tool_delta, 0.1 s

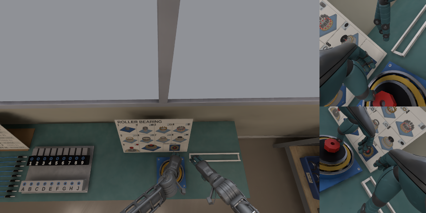R 218 891 -37, -1 100 0, -52 -1 85, 96, tips 15 -14 122, 21 108 123, 4 108 124, -12 109 121. L 90 920 -7, -1 100 1, -41 0 -91, 49, tips 1 -15 122, 21 -79 125, 4 -79 125, -13 -79 122. Base. Head 0 69. Camera 1001, 0 93 36, 100 0 0

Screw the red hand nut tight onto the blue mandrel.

R500498500500500500500t500500500i500500500m500500500r500500500 L525499501500500497493t512493501i500499500m500499500r500499500 B500500500
